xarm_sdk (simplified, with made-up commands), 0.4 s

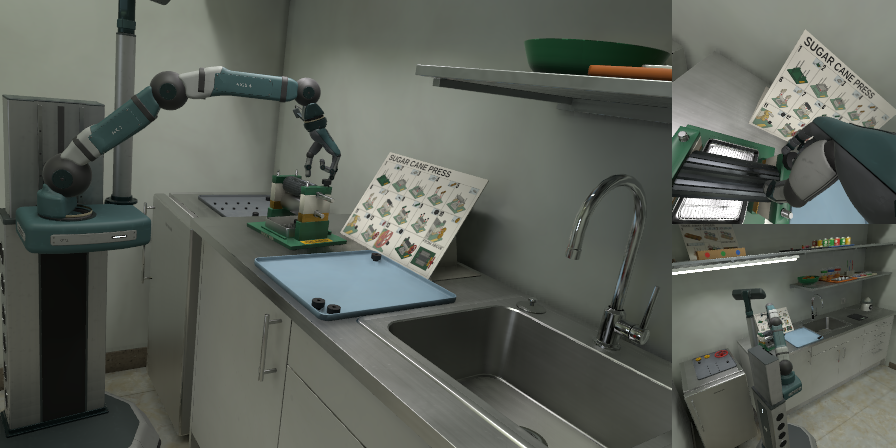R 322 601 1104, -10 -23 -97, 41 88 -25, 27, tips 15 21 124, 15 84 126, 6 44 74. Base. Camera 1587 -318 1371, -76 60 -25, 59 80 12
arm.set_servo_cartesian([321.8, 600.7, 1103.7, -165.6, 0.1, 155.3])
arm.set_gripper_position(243)
arm.move_thumb(15.5, 21.2, 123.9)
arm.move_index(15.3, 83.7, 126.2)
arm.move_middle(6.5, 43.5, 73.9)
base.move(0.0, 0.0, 0.0)

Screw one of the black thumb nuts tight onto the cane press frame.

arm.set_servo_cartesian([329.8, 608.7, 1102.5, -165.6, -0.1, 155.1])
arm.set_gripper_position(215)
arm.move_thumb(15.5, 21.0, 123.9)
arm.move_index(15.1, 75.3, 125.5)
arm.move_middle(6.4, 43.6, 73.8)
base.move(0.2, 0.0, -0.1)
